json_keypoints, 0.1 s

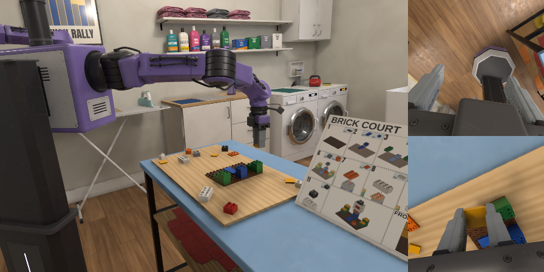R 397 -629 116, 0 0 -100, -87 -48 0, 31. L 478 292 387, 0 0 -100, 0 -100 0, 94. Camera -642 -679 444, 93 25 -27, 24 -97 -6
{"right": {"points": [396.9, -629.4, 235.7, 419.7, -617.2, 115.8, 375.2, -641.8, 115.6]}, "left": {"points": [478.4, 292.4, 507.2, 478.4, 235.4, 387.2, 478.4, 349.4, 387.3]}}

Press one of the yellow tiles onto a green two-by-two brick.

{"right": {"points": [357.5, -627.5, 255.5, 364.6, -621.2, 135.5, 349.5, -634.3, 135.5]}, "left": {"points": [478.5, 292.2, 507.3, 478.5, 235.2, 387.3, 478.5, 349.2, 387.3]}}
